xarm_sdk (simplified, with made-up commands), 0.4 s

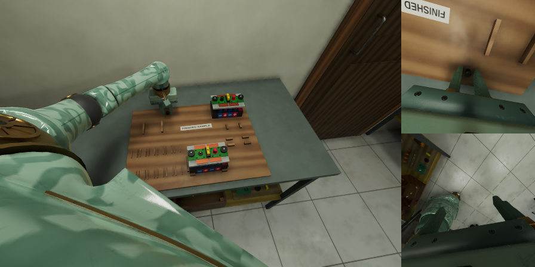R 356 -434 145, 0 0 -100, 0 -100 0, 110. L 486 457 24, 0 0 -100, -64 76 0, 26. Base. Head 32 55. Camera 119 39 608, 49 31 -82, 54 -84 0
right.set_servo_cartesian([355.6, -433.8, 144.8, -180.0, 0.1, 0.0])
right.set_gripper_position(850)
left.set_servo_cartesian([486.2, 457.2, 24.3, 180.0, -0.1, -139.9])
left.set_gripper_position(198)
base.move(0.0, 0.0, 0.0)
head.move(32.5, 54.8)

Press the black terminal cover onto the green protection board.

right.set_servo_cartesian([355.6, -434.0, 144.6, -180.0, 0.0, 0.0])
left.set_servo_cartesian([486.0, 457.1, 26.4, 180.0, 0.0, -139.8])
left.set_gripper_position(0)
base.move(0.0, 0.1, 0.0)
